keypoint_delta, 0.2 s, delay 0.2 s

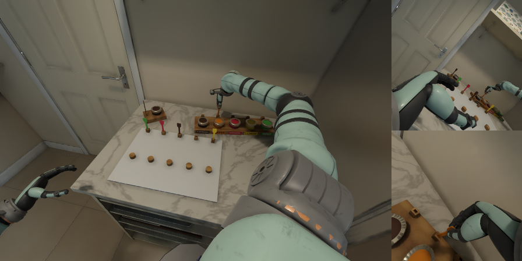R 143 473 713, -1 100 -5, -3 5 100, 1, tips 13 31 105, 18 45 105, 4 44 104. L -368 439 245, 95 3 30, 30 0 -95, 68, tips 13 1 104, 18 -80 106, 3 -80 105. Base. Head -48 41. Camera 587, 2 68 73, 100 -3 0

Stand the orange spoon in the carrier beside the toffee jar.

R487473489499500488499501516t500491500i500510501m500510501 L500500500501500495499500504t500500500i500500500m500500500 B500500500
